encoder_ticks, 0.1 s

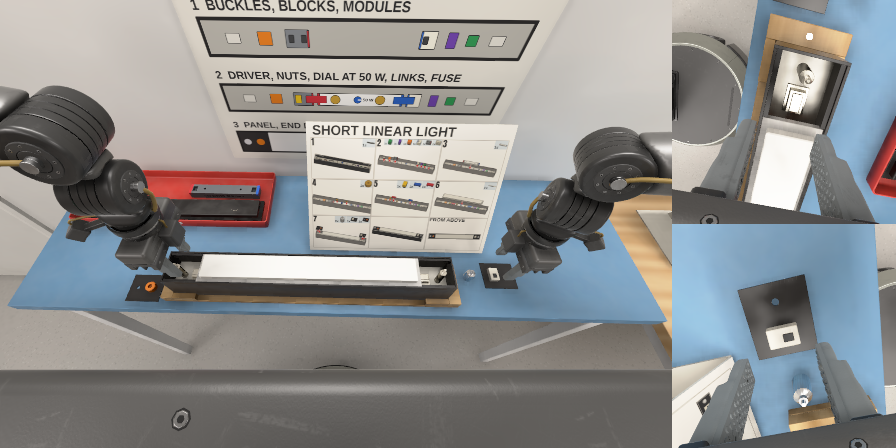R joints 94 56 -120 124 -66 -12 66, 390 -365 922, 0 0 -100, -100 2 0, 48. L joints 105 47 -118 139 -71 -6 88, 363 297 997, 0 0 -100, 100 -2 0, 42. Torso joints 816. Base. Head 0 57. Camera 120 1 1498, 54 0 -84, 0 -100 0
3122,2689,681,3459,1295,1907,2795,48,3246,2579,703,3632,1243,1983,3047,42,816,0,0,2048,2048,2700

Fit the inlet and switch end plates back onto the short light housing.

3121,2689,681,3458,1296,1905,2795,48,3272,2688,672,3609,1230,1990,2917,42,817,0,0,2048,2048,2700
